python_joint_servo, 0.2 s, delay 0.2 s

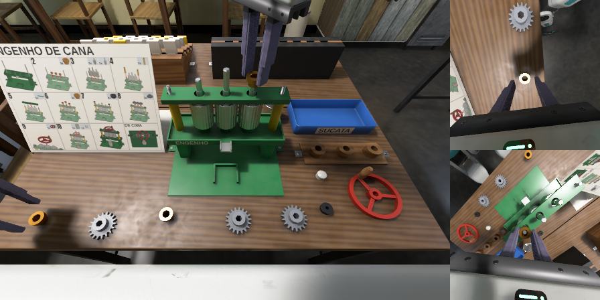R joints 118 15 -104 74 -62 91 -74, 502 -62 270, 0 0 -100, 76 64 0, 32. L joints 113 107 -121 123 80 -86 108, 278 469 54, 0 0 -100, -100 0 0, 54. Torso joints 331. Base. Head 0 55. Camera 142 0 509, 57 0 -82, 0 -100 0
right.servo_j([2.054, 0.260, -1.818, 1.298, -1.090, 1.595, -1.286])
right.gripper.move(0.032)
left.servo_j([1.979, 1.867, -2.117, 2.142, 1.390, -1.501, 1.889])
left.gripper.move(0.054)
torso.move(0.331)
base.move(0.000, 0.000, 0.000)
head.move(0.000, 0.961)

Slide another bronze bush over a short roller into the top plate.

right.servo_j([2.034, 0.267, -1.850, 1.335, -1.101, 1.542, -1.274])
right.gripper.move(0.022)
left.servo_j([1.978, 1.868, -2.119, 2.142, 1.389, -1.499, 1.888])
